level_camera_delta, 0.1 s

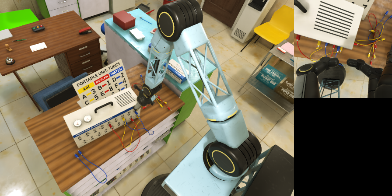R 63 1061 723, -15 96 23, 68 -8 73, 20, tips 0 -23 158, 30 125 157, 0 20 160, -30 118 163. Base. Camera 1303, 8 80 59, 100 -9 0

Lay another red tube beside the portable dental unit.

R500492555494490496501t500500500i500501500m500500500r500504497
